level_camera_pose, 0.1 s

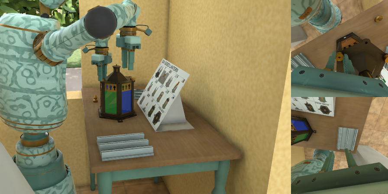R -65 234 1177, 0 100 -1, 57 0 -82, 34. L -205 351 1448, 0 100 0, 45 0 89, 24. Base. Camera 1336, 1 29 96, 100 -2 0
R484559544500600499557500418034 L449588612500600500545500589024 B500500500

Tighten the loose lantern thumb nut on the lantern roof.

L449588612500600500546500589039
